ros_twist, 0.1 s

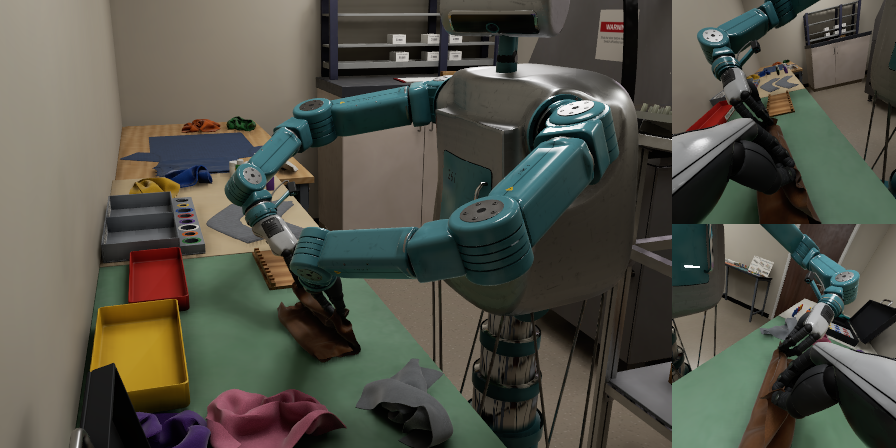R 436 -64 87, -38 3 -92, -1 100 4, 0, tips 16 43 123, 22 55 125, 5 53 124. L 401 65 77, -46 -15 -87, -26 97 -4, 0, tips 15 -43 123, 20 -57 125, 4 -55 124. Base. Camera 712 1114 589, -27 -91 -31, -96 28 0

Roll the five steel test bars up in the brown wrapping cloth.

right_twist: {linear: {x: 0.084, y: 0.030, z: -0.091}, angular: {x: 0.07, y: 0.17, z: -0.03}}
right_gripper: {position: 0.000}
right_thumb: {thumb_x: 0.000, thumb_y: 0.000, thumb_z: 0.000}
right_index: {index_x: 0.000, index_y: 0.000, index_z: 0.000}
right_middle: {middle_x: 0.000, middle_y: 0.000, middle_z: 0.000}
left_twist: {linear: {x: 0.069, y: 0.021, z: -0.071}, angular: {x: -0.14, y: 0.24, z: 0.07}}
left_gripper: {position: 0.000}
left_thumb: {thumb_x: 0.000, thumb_y: 0.000, thumb_z: 0.000}
left_index: {index_x: 0.000, index_y: 0.000, index_z: 0.000}
left_middle: {middle_x: 0.000, middle_y: 0.000, middle_z: 0.000}
cmd_vel: {linear: {x: 0.000, y: 0.000}, angular: {z: 0.00}}
